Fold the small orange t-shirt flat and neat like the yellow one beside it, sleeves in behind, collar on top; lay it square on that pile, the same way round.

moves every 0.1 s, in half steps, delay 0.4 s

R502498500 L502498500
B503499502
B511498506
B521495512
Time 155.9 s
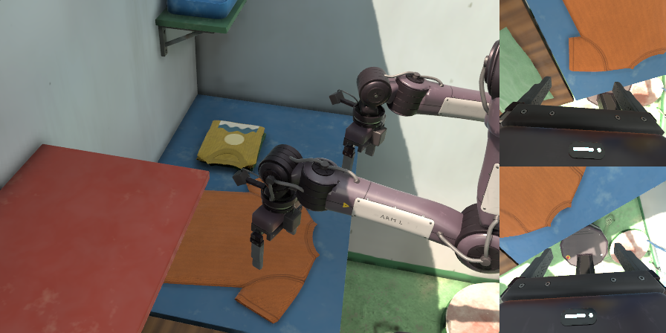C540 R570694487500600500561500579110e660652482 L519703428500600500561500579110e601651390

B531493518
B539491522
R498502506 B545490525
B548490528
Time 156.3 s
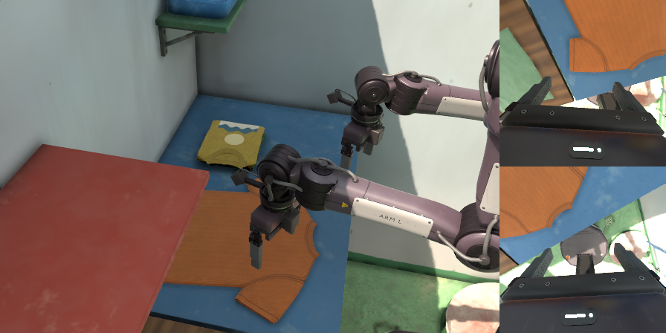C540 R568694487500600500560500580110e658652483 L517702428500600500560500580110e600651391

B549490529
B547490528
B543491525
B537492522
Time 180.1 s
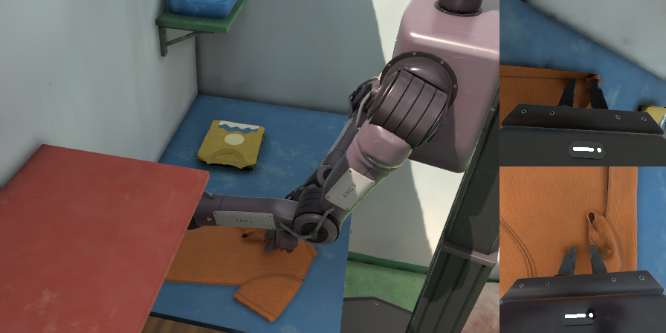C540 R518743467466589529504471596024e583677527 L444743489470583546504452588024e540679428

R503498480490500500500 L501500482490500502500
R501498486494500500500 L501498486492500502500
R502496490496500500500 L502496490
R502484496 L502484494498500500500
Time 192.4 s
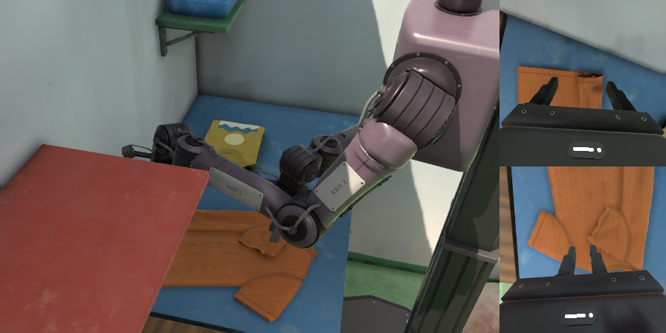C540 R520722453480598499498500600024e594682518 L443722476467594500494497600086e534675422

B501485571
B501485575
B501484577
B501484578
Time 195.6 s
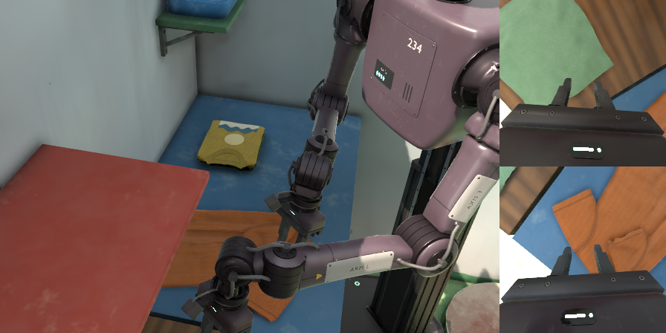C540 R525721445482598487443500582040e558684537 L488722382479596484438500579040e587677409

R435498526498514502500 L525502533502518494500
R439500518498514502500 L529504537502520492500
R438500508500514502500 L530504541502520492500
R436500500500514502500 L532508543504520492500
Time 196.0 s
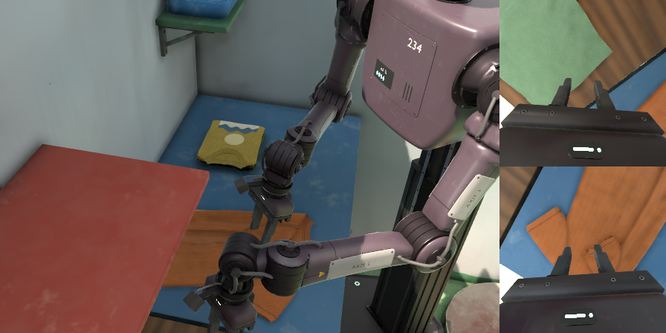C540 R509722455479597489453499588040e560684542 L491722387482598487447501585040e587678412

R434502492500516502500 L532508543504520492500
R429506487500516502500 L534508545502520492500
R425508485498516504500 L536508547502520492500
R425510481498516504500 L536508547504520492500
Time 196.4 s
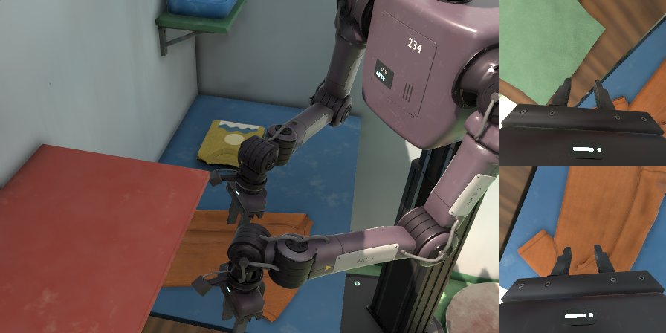C540 R493722458477597491464500593040e558684536 L499724396487599492463503593040e591680420

R425510479500518502500 L534510545504520492500
R425512477500518502500 L534512543502520494500
R427514477498516504500 L532512541502518494500
R433514478498516504500 L529512539504516494500
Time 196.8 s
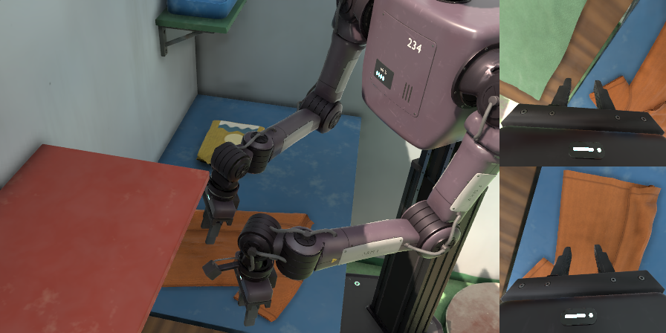C540 R478724455474596494474499597040e552683529 L505726405491599495476503597040e594682425

R439514478498514502500 L527510537502514494500
R443516478498512502500 L527512533502514494500
R453516482500510502500 L521514527502512496500
R461516485500510502500 L519514521502508496500
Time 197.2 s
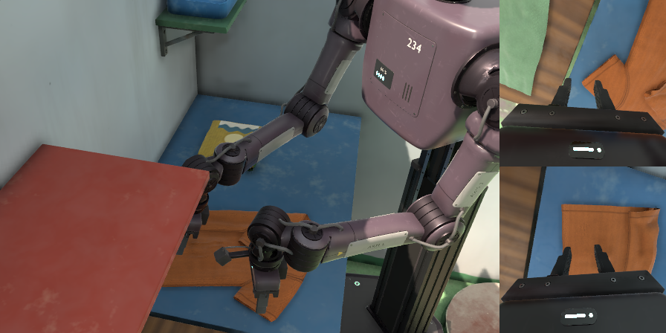C540 R460728450472596497489499599040e539677516 L512729415496600498492501600040e600683432

R472518489 L515512515502506498500
R484518491498504502500 L510514512
R492518496 L506518508500502500500
R498520500 L504524504
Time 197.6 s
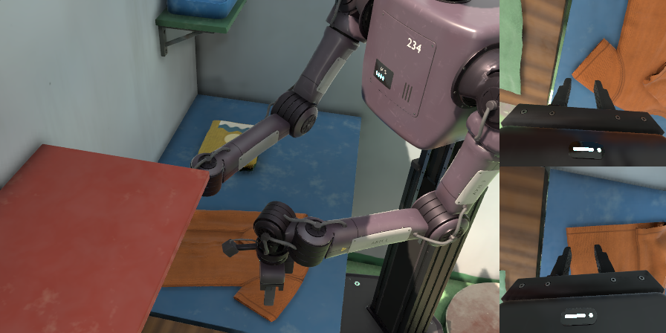C540 R448732445471596500498499600040e531670507 L517732421499600500501500600040e603684434

R500526500 L504530502
R500530500 L502532502
R500528500 L502532500
R500524500 L502530502
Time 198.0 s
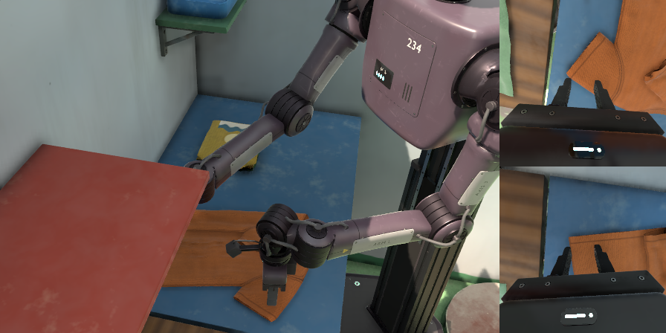C540 R446737444471596500500500600040e529667503 L518736423500600500503500600040e604684432

R502518502 L502522502
R502510502 L502514502
R502504502500500500500 L502506500
hold
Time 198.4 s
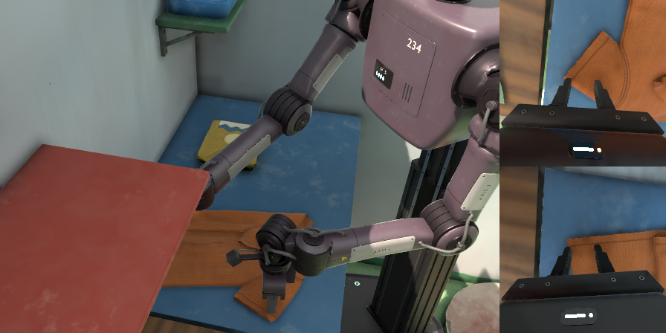C540 R445743443471596500499500600040e528665501 L519743423500600500503500600040e605684428

hold
hold
hold
hold
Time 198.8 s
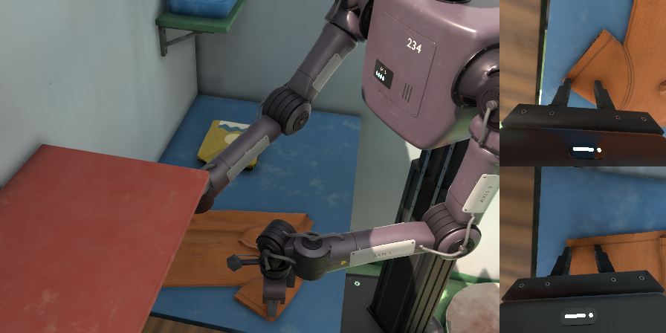C540 R445745443471596500499500600040e527663500 L519746423500600500503500600040e605684426

R504496502
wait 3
L502500502
R504502502 L502502502
R504504502
R502504502 L500502500
R502504502 L500502500
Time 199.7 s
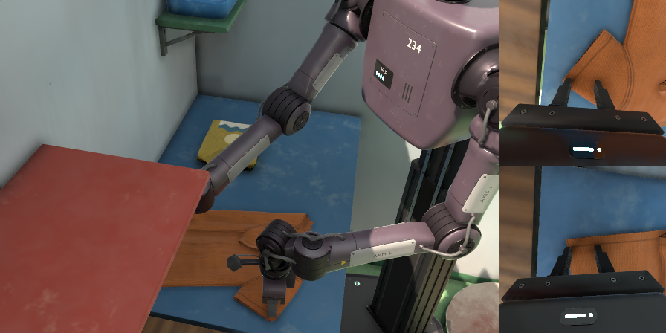C540 R445745443471596500499500600040e527664500 L519746423500600500503500600040e605684426

R502506502 L502502500
R502506504 L502502502
L502502502
L500502500
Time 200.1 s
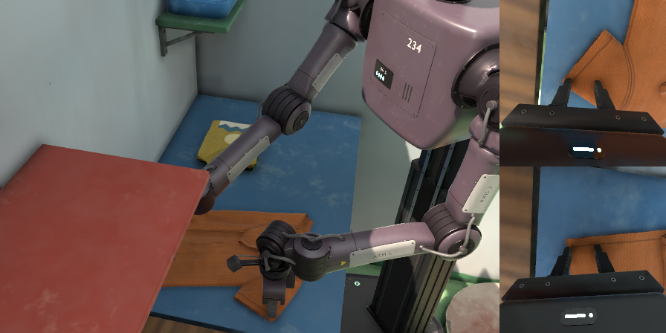C540 R445746443471596500499500600040e527663499 L519747423500600500503500600040e605684425

R504506504 L500504500
L502504500
hold
hold
hold
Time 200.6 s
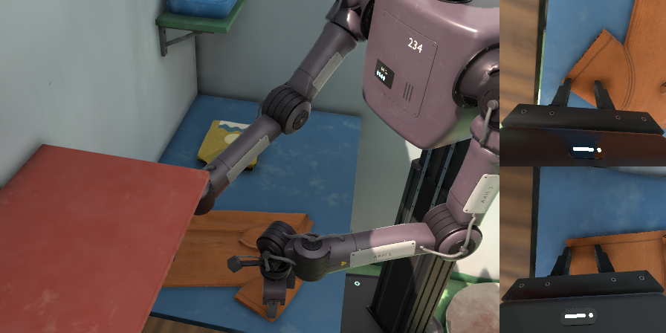C540 R445747443471596500499500600040e526662498 L519747423500600500503500600040e605684425

hold
R504508506500500500490 L502504502500500498490
R504508508500500500490 L502504504500500498490
R504506510500500498490 L502504508500500500490
R505508514 L502504510
R504508512500500500497 L502504508500500500497
R504508510500500500500
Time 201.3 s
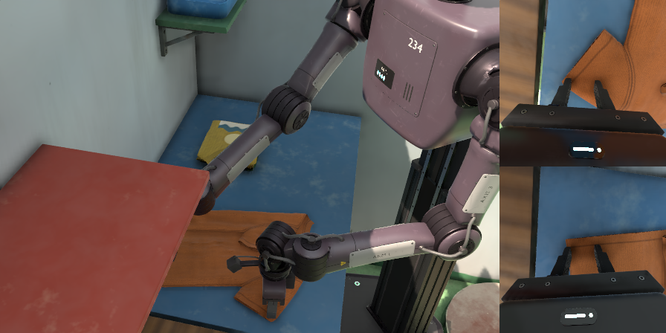C540 R445747443470595500499500600040e526662498 L519747423500600500503500600040e605684425

hold
L504504502500500498496
L504504502500500498508
hold
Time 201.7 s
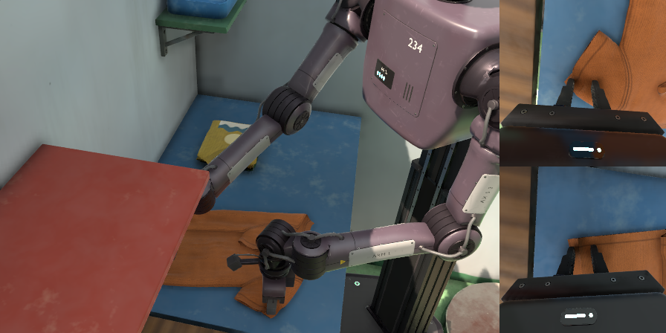C540 R445747444470595500499500600027e527663500 L519747424500600500503500600030e605684425

L504504502500500500500
hold
hold
R504508510500500498490 L502504502500500498490
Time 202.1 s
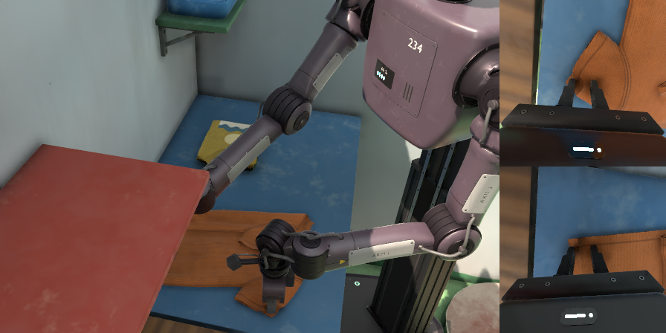C540 R445747444470595500499500600027e527663500 L519747425500600500503500600026e605684425

R504508512 L502506506500500498490
R505508514 L504504508500500500490
R505508514 L504504510
R504506512500500500497 L502504508500500500496
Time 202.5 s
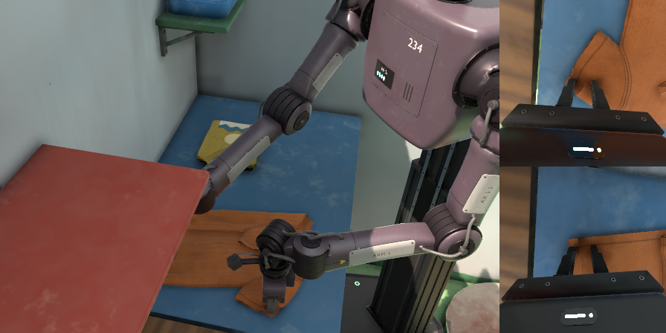C540 R445747444470595499499500600027e527663500 L519747425500600500503500600028e605684425

hold
hold
hold
hold
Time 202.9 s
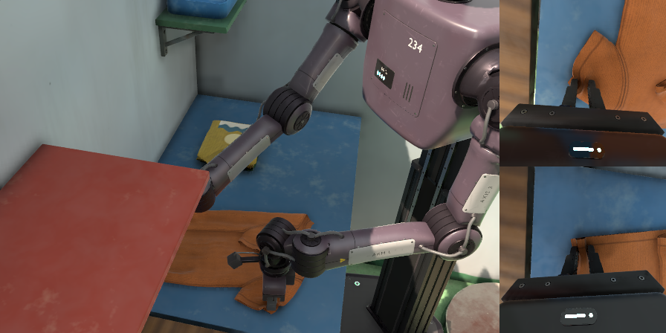C540 R445747446470596499499500600016e527664501 L519747426500600500503500600016e605684425

R504508506500500498492 L502504504500500500492
R504506508500500498492 L502506506500500500492
R504506510500500500495 L504506506500500498495
R504506510 L504504506
R504506510 L504504506
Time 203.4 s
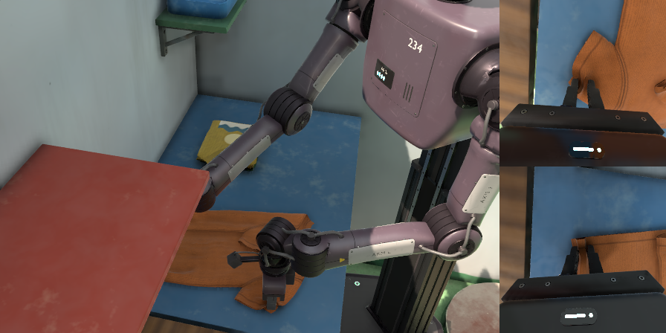C540 R445747446471596499499500600007e527665502 L519747426499600500503500600007e605684425

hold
hold
hold
hold
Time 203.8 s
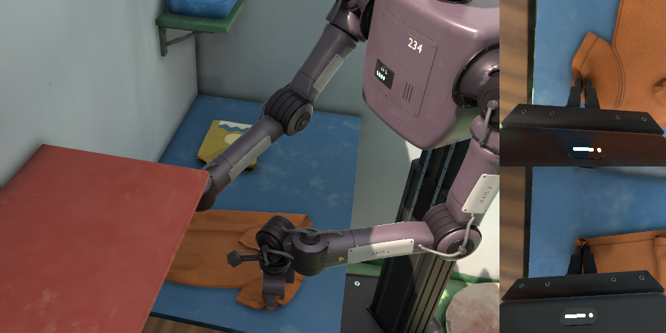C540 R445747447470595499499501600003e528666503 L519747427500600500503500600004e605684425

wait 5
R504504508502500498500 L502502504
R504502508 L502500506502500500500
R502498508500500498500 L502494508500500502500
R502494508498500498500 L502486512
R504490506496500500500 L503478514500500502500
R504488504494500500500 L503474516500500504500
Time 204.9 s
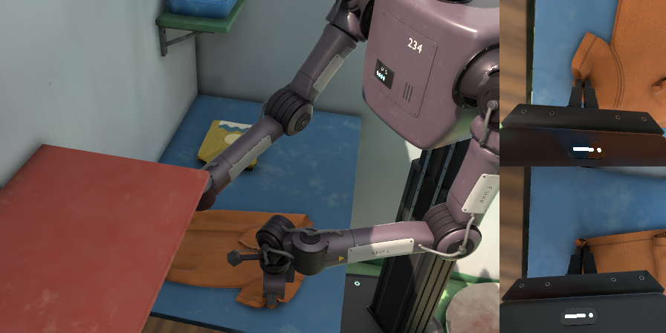C540 R445747447471596500499500600003e528666503 L519747427500600500503500600004e605684426

R504488506494500500500 L503472518498500504500
R502486508494500500500 L503470520
R502488508492502500500 L501468522498500504500
R500488508492502500500 L501468524498500504500
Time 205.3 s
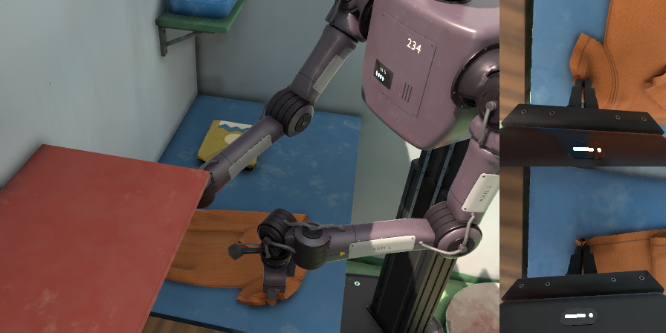C540 R446745448471596498499502600003e529668504 L519744430498600500503500600004e607684427

R502488508492500500500 L503468524498500504500
R502486508490500500500 L503468526498500506500
R502486508490500500500 L503470528496500506500
R502488508490500500500 L503472530496500506500
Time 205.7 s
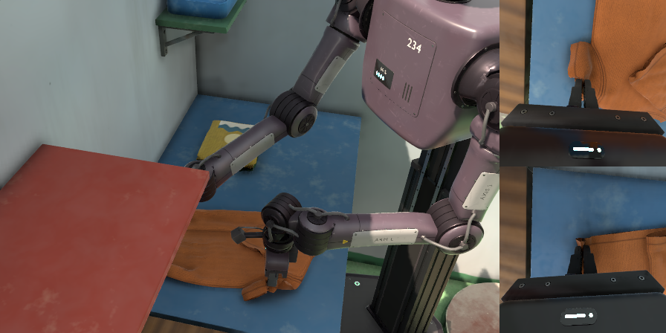C540 R446743450471596492500508600003e532671508 L519736435495600498503502600004e609685430

R502490508488500500500 L501474530498500506500
R502490508488500498500 L503476532498500506500
R502490508488500500500 L503478532498500506500
R502492508488500500500 L503482532496500506500
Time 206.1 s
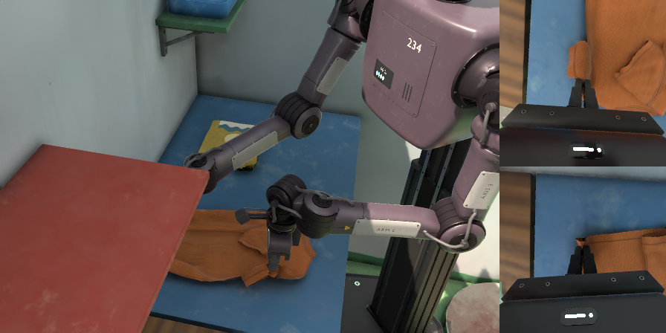C540 R446740451471595486499515599003e535673510 L519730440491600496503504600004e610685430

R502494510488500500500 L501488532496500506500
R502494510488500500500 L501492532498502506500
R502496508488500500500 L503496534498502506500
R502496508488500500500 L503498534496500506500
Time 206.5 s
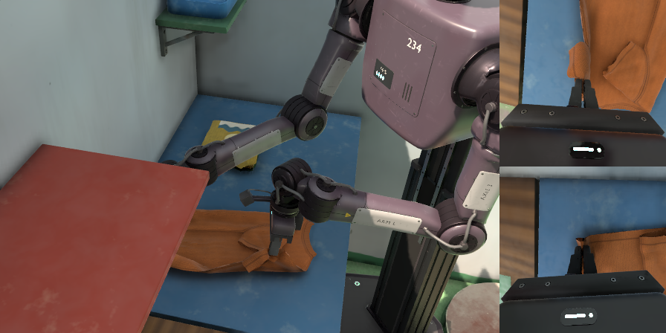C540 R446739453472593477499523597003e539676511 L519725447487599494502506600004e611685429

R502498510488500500500 L501502532496500506500
R502498508488500500500 L501508534498500506500
R502500508488500498500 L503512532498500504500
R502502510488500498500 L503514530498500500500
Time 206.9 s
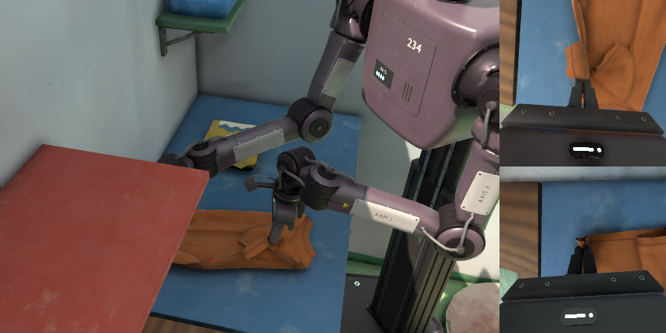C540 R446738455471590468499533594003e543677511 L520724455481598491503510599004e609684424

R502502510490500500500 L503518530498500500500
R502502508490500500500e500500504 L503520532496502500500
R502504506490500500500e496500506 L503524528
R502506508490500500500e494500504 L501524528498500500500
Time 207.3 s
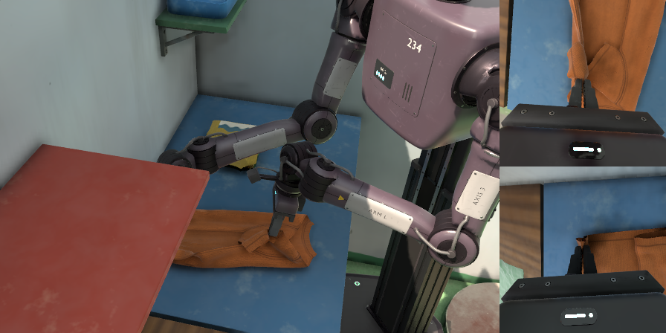C540 R446738457472588461500541591003e545678510 L520726461479597489502512599004e606684420

R502504506490500500500e496500502 L503524526
R502504506490500500500 L503524524498500500500
R502506504492500500500 L503526520
R502506504492500500500 L503526518498500502500
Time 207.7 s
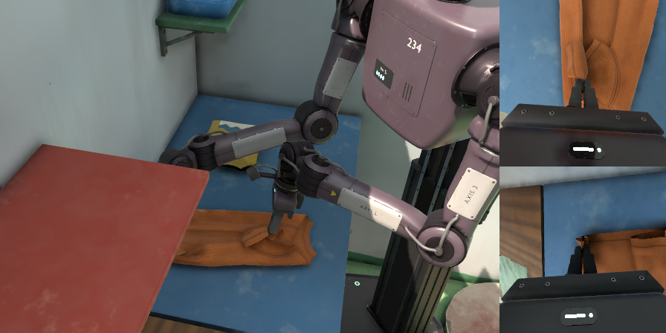C540 R446739459472585455499547588003e546678510 L520731468479597487503514599004e601683419

R502506504494500500500 L503522516
R502506504494500500500 L503520516
R502504504 L503516514500500500500
R502504504496500500500 L502514510498500500500
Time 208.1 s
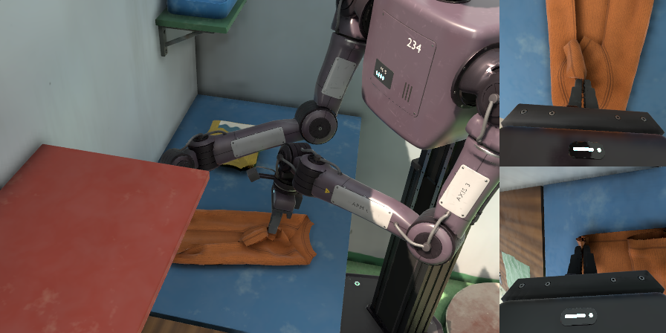C540 R446741460472581448499554584003e546678510 L520738474479597485503516599004e595682419

R502504502 L502510506
hold
R502500500 L502500500
hold
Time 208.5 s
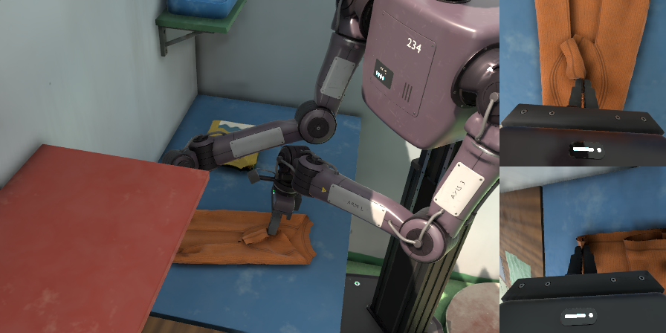C540 R446742461472579446499556583003e546678510 L520742476479596485502516599004e593681420

hold
hold
hold
hold
R504498498 L502500498
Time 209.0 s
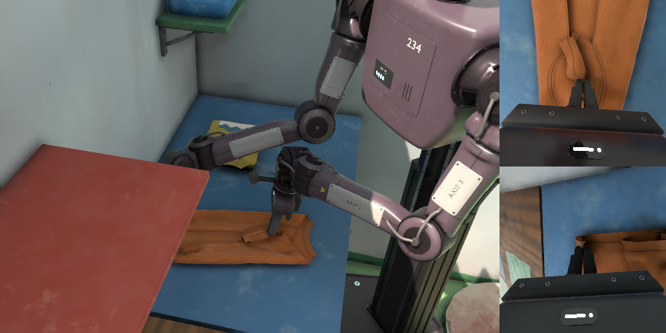C540 R446743461472579445499557582003e545678510 L520743477479596484503517599004e592681420

R504498496
hold
L502498498
R502498500
R502498500500500500519 L504498500500500500526
R502496500
R502494500 L502498498
R502494500
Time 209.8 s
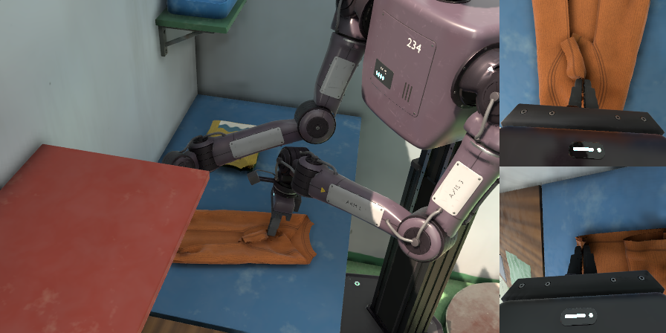C540 R446743461472579445499557582003e546678510 L520743477479596484503517599004e592681420

R502494500 L502498500
L502498502
R504496504 L502498504
R504498506 L502500504
R502498504 L502500504
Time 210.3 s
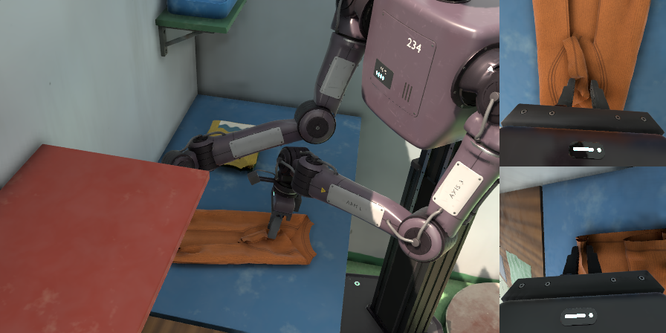C540 R446742461472579445499557582022e546678510 L520743476479596484503517599030e592681420

hold
hold
L502498500
hold
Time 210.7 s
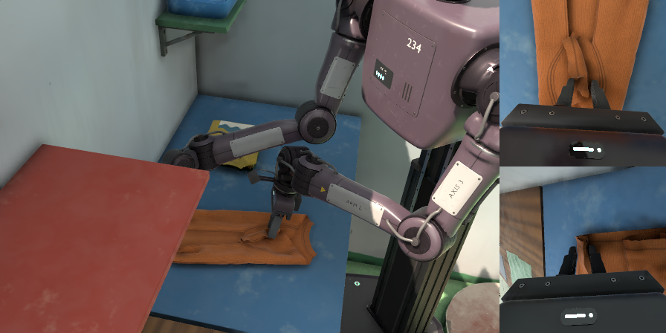C540 R446742461472579445499557582022e546678510 L520743477479596484503517599030e592681420

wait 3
R502498500504500500526 L500496500502500500526
R502496500508500500500 L500492498506500500500e518504501
R502492500516500501500 L498490496510500500500
R504492498522500501500 L500490496512500500500
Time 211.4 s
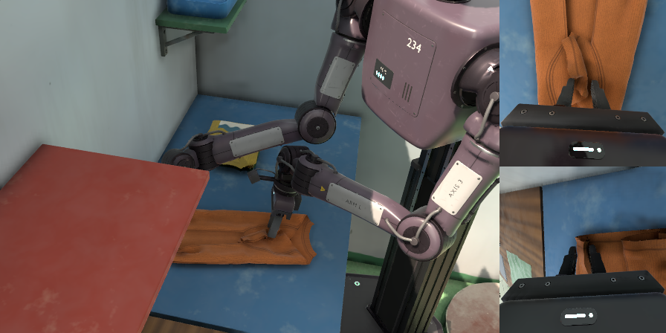C540 R446742461472579445499557582022e546678510 L520743478479596484503517599030e591681420

R504492496526500501500 L496490494514500499500
R502492498528500501500 L494492494514500499500
R502494498528500501500 L494496494514500499500
R502494498526502501500 L494500492516500501500
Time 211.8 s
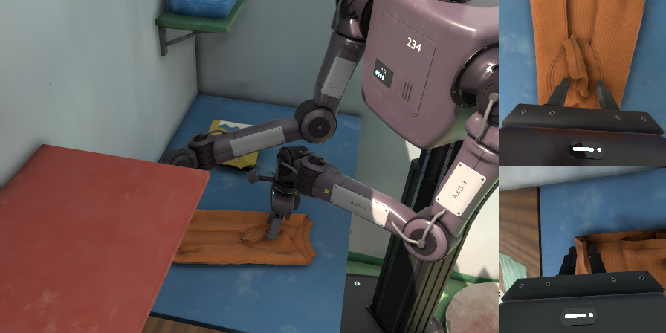C540 R446741461472583453499549587023e546678511 L519741477479597489502511599055e595682421

R504496496526502501500 L494504490516500501500
R506498494526500501500 L494504488516500499500
R506502496524498501500 L494504492514500499500
R504502496522500501500 L498506494508500500500
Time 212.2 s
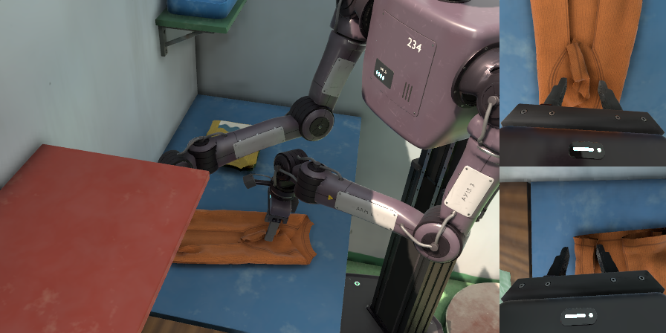C540 R446740461471591471499530595048e544678514 L518740476480598500503500600056e600683422

R504502496522500499500 L500506498504500500500
R504500498520500499500 L500504502
R502498502518500501500 L502504508
R502498506516500501500 L502502510
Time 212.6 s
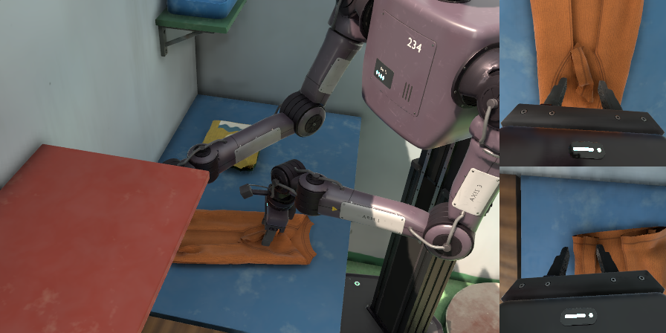C540 R447741460470595491499509600048e537676516 L516742474480597512503489599056e605684425

R502498510512500500500 L502500510
R502498512508500500500 L502500512
R505498514 L501500514
R505498516 L501498516
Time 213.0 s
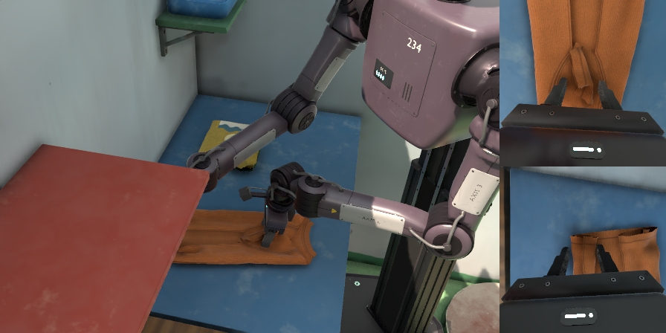C540 R447741460470595503499496600048e533673515 L516743475480597512503488599056e605684425

R503500518 L503498518
R503500518 L503500518
R503500518 L503500520
R503502520 L503500520
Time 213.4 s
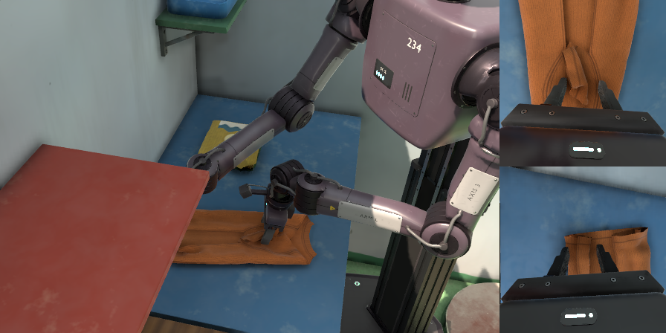C540 R447741463470595508499491600048e531673517 L516743478480597512503488599056e604684426

R503502520 L501500522
R503500518 L501498522
R503500518 L503498522
R505500516 L503500522
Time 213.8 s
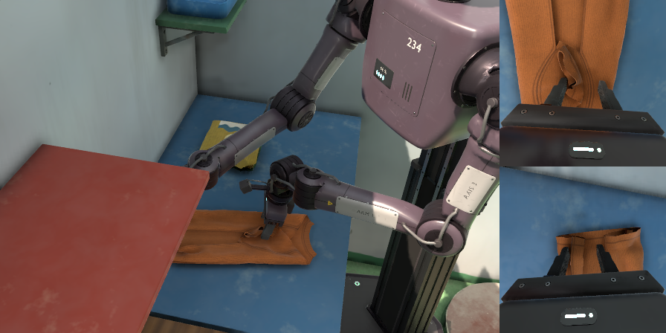C540 R447742467471595508499492600048e532674519 L516743482480597512502488599056e602684427

R505500516 L501500522
R503500516 L501498522
R503500516 L501498520
R503500516 L503498518
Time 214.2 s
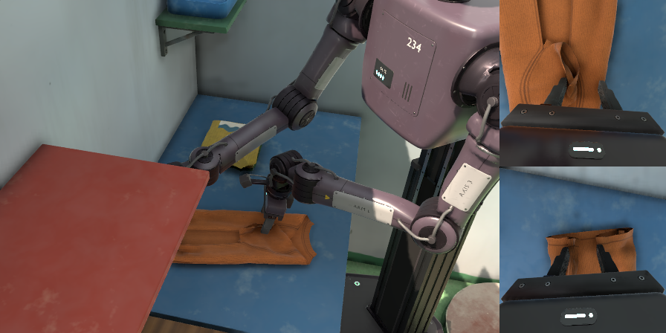C540 R447742471471595508499492600048e534676522 L516743488480597512503488599056e600683429

R503500516 L503498518
R503500514 L503498516
R502500512 L503500514
R502496512 L502498510
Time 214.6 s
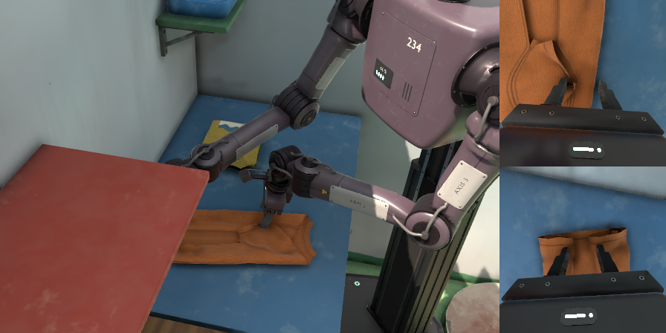C540 R447743475471595508499492600048e536677524 L516743492480597512503488599056e598683431

R504482512 L502484508
R504466510 L504468508
R502448510 L504450508
R502438510 L502440506
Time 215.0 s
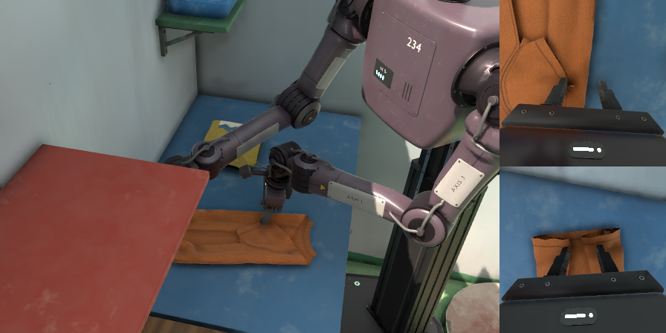C540 R447743478471595508499492600048e536677526 L516743495480597512503488599056e596682432

R502444506 L502446504
R502458504 L502462502
R502476502 L502480500
hold
